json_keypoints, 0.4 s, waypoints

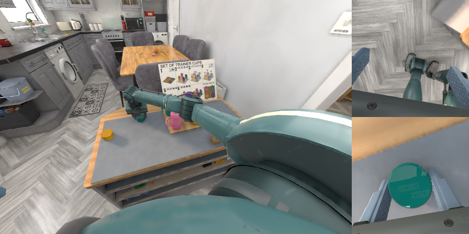R 662 -219 35, 27 -14 -95, -46 -89 0, 52. L 419 279 199, -1 1 -100, 11 -99 -1, 110. Base. Head -38 41. Camera 96 -52 512, 59 -47 -66, -62 -78 0
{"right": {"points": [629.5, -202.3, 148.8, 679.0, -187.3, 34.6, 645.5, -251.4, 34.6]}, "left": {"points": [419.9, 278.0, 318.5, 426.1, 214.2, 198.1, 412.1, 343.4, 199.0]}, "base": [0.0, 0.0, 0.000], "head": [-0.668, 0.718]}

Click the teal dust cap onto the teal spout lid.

{"right": {"points": [594.2, -290.6, 262.0, 642.1, -279.0, 147.9, 612.2, -336.2, 147.8]}, "left": {"points": [419.7, 277.7, 318.9, 425.9, 213.9, 198.4, 411.9, 343.1, 199.4]}, "base": [-0.1, 0.2, 0.000], "head": [-0.666, 0.718]}
